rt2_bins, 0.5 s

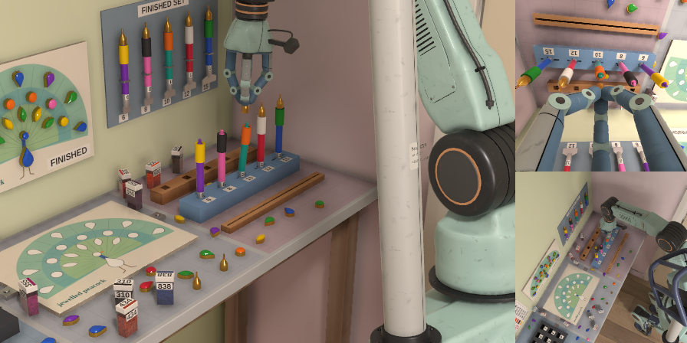R 509 30 197, -1 7 -100, 14 99 7, 0, tips 0 -8 147, 7 4 147, -6 3 147. Camera -739 886 733, 74 -53 -41, -57 -82 2

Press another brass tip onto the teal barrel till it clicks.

0 120 127 127 131 127 114 255 128 128 128 128 128 128 128 128 128
